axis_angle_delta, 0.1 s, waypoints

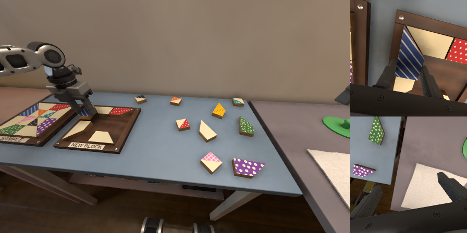R 390 -380 223, 0 0 -100, 44 -90 0, 110. L 446 403 56, 0 0 -100, 0 -100 0, 45. Base. Head 6 42. Camera 123 8 358, 73 7 -67, 10 -100 0

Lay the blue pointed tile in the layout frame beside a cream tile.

right position: 0.0 0.1 0.0; rotation: 0.29 -0.95 -0.14 0.7
left position: 0.1 0.0 -0.4; rotation: -0.06 -0.16 0.99 0.8; gripper: 3.5
base: 0.1 0.0 0.0
